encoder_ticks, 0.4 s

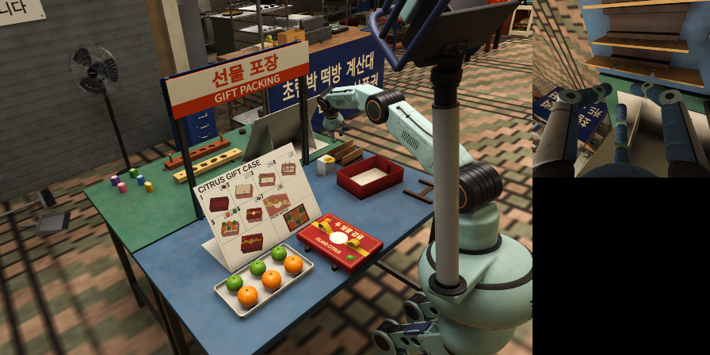R joints 13 54 44 -22 56 -63, 691 -258 107, 21 -41 -89, 53 81 -25, 31, tips 0 -24 146, 20 12 146, -20 12 146. Torso joints 221. Base. Camera -395 947 877, 70 -50 -52, -62 -78 -9
2200,2658,2552,1793,2689,1334,31,0,-24,146,20,12,146,-20,12,146,221,0,0,2048

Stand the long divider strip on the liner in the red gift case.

2204,2654,2637,1773,2611,1363,32,0,-24,146,21,12,146,-21,12,146,221,0,0,2048
